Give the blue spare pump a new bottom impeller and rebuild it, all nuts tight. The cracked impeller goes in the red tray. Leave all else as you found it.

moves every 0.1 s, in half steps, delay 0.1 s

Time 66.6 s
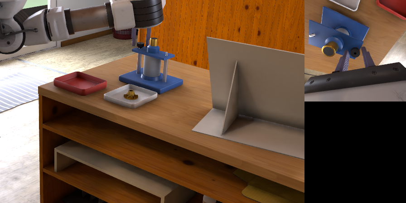C522 R503622675500600500403500523035e505570584

R500500500500618500500
R500500500498618500500e494476500
R500500500498620500500
R500500500500620500500e494476498
R500500500500618500500
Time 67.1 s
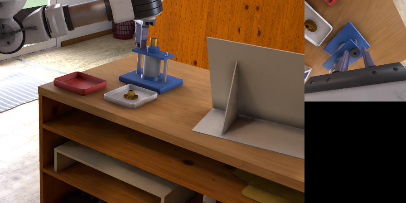C522 R504622675500600500479500598035e504564584

R500500500500610500477e492476500
R500500500500568500500
R500498500500524500500
R500500500
hold
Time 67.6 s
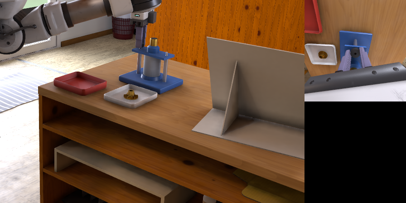C522 R503622674500600500531500595025e503560584

hold
R500500500500492500490
R500500502500450500500
R500498502502406500500e506518500
R500498502502386500500
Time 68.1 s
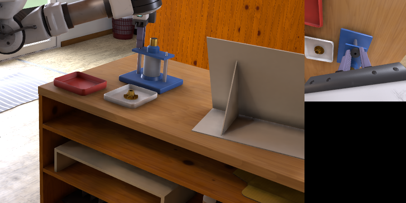C522 R503622674500600500496500600024e503563584

R500498502502380500500e506520500
R500496502502380500500
R500496502502382500500e506522500
R500496502502382502500
R500496502502380502500e504518500
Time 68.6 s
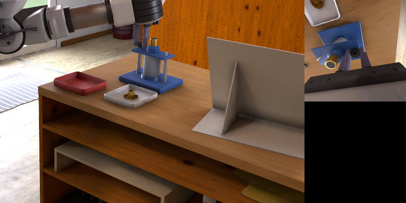C522 R503622674500600499408501539024e505569584

R502494502502380502500
R502494502502382502500e504520500
R500494502502382502500e504518500
R500494502504382502500e502512500
R500492502502382502500
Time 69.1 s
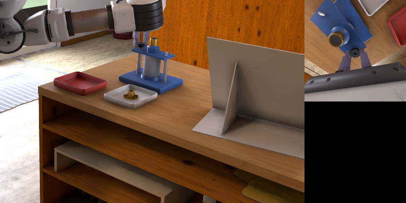C522 R503622674501600499418500443024e506573585

R502492502502382502500e502514502
R502492502502382502500e502510502
R502492502502382500500e502512502
R502492502502382500500e502512502
R502490502502382500500e500506502
